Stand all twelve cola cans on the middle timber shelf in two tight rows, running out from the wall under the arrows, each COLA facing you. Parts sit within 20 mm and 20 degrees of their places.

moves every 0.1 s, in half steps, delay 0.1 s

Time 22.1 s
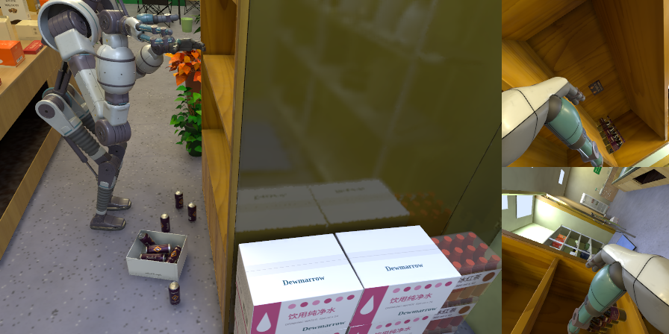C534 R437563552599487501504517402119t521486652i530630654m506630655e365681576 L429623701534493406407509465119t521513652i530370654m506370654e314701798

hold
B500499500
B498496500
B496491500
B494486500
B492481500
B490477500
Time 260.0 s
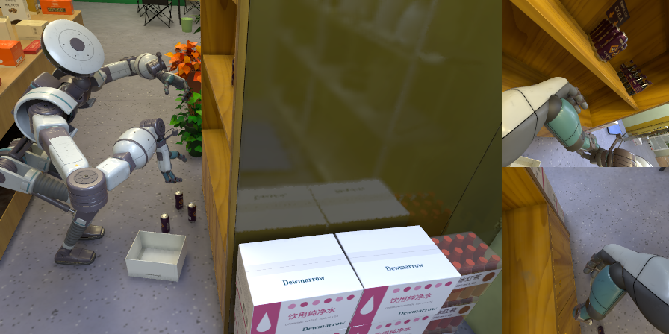C534 R433733587552569551482567428078t521509653i530607655m506608655e378680475 L419668651507519402403477488062t521484653i530401654m506401655e324683789

hold
hold
L495546503495506498500t500501500i500498500m500498500
L487594506490510494500t500505500i500495500m500494500
L484622508487510491500t500508500i500492500m500491500
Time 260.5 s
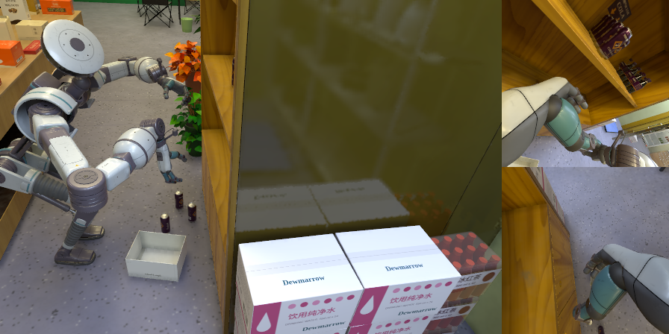C534 R433733587552569551481567428078t521509653i530607655m506608655e378680475 L418675651504516401403478492064t521484653i530400654m506400655e320684790

L482620509487508491500t500508500i500492500m500492500
L480620509487504491500
L480616509487502491500
L482596509489500492500
L488572508492498493500e485530496
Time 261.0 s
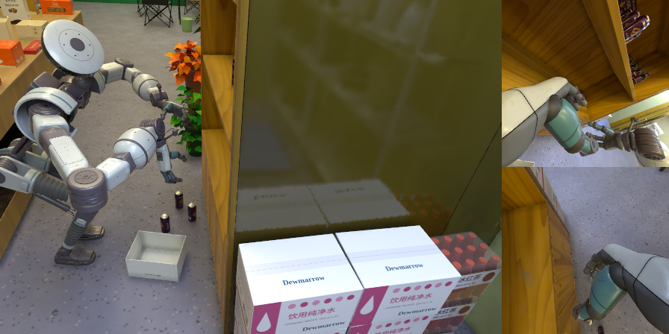C534 R433733587552569551481567428078t521509653i530607655m506608655e378680475 L413706654501504400401487499081t521493653i530391654m506391655e309690791

L489560505495498494500
L488564508493496494500
L484580512491494491500e486534493
L477602517489490485500e484544490
L474614521487484482500e482554486
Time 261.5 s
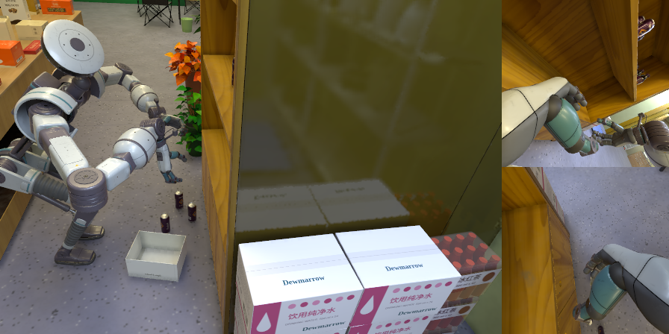C534 R433733587552569551481567428078t521509653i530607655m506608655e378680475 L410722656505498400400494496081t521493653i530391654m506391655e306698790

L473616522487482482500
L470614525487478482500
L469612528486476480500
L467610529484472481500
L468608531484470481500
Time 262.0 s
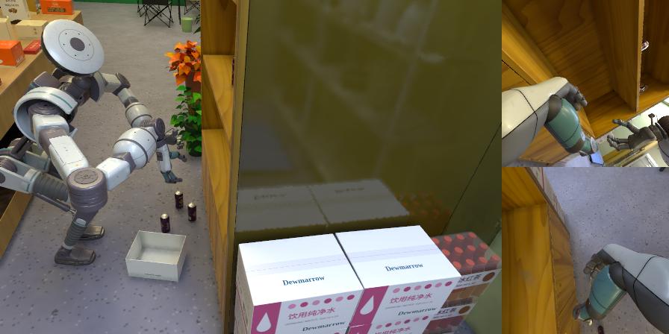C534 R433733587552569551481567428078t521509653i530607655m506608655e377680475 L402753664523482404404511474081t521493653i530391654m506391655e299718783

L468604531485468483500e475588456
L469602532485468483500e475586452
L469598532484466485500e465592444
L470596534483464488500e457592436
L470594534483464492500
